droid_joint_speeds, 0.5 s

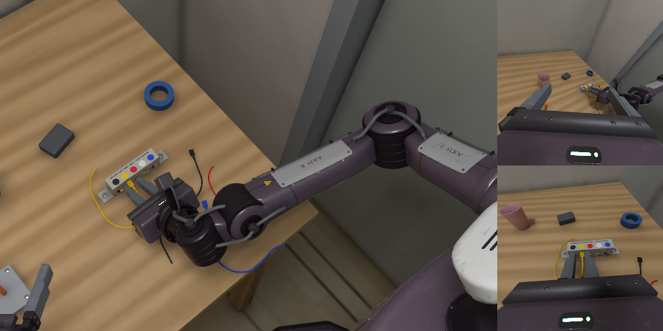R joints 60 6 -91 88 -8 -78 -83, 560 129 858, 84 6 -54, 7 -100 0, 16. L joints -31 63 59 111 -66 29 -105, 467 385 1089, 67 -65 -37, -61 -76 23, 110. Torso joints 677. Camera 144 334 1919, 28 -34 -90, -61 -78 10

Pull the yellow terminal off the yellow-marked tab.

[0.02, -0.02, -0.06, -0.14, 0.03, 0.12, 0.03, 0.85, 0.00, 0.00, 0.00, 0.00, 0.00, 0.00, 0.00, 0.00, 0.000]
